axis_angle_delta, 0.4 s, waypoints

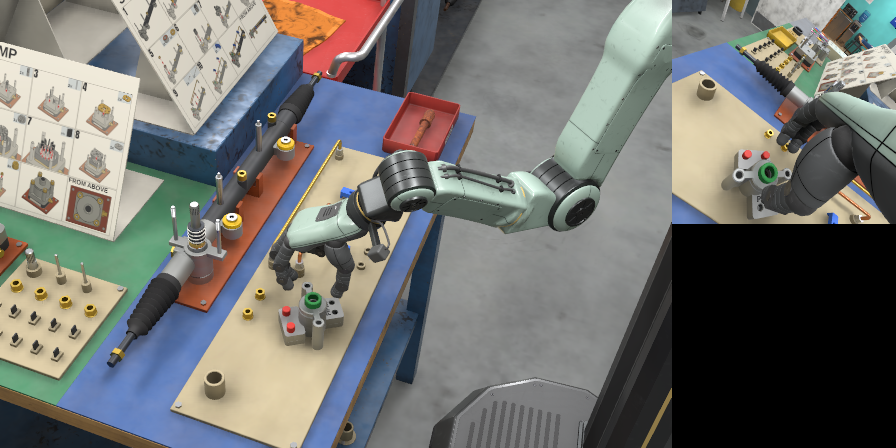R 518 314 1017, 0 0 -100, 100 -2 0, 58, tips 20 17 149, 30 95 150, 8 95 149, -13 48 80. Camera 276 1249 2034, 16 -72 -68, -96 -26 5

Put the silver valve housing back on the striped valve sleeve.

position: 0.0 0.0 -5.0; rotation: -0.45 0.78 0.44 0.5; gripper: 5.8; thumb: 0.0 0.0 0.0; index: 0.0 0.0 0.0; middle: 0.0 0.0 0.0; ring: 0.0 0.0 -0.1
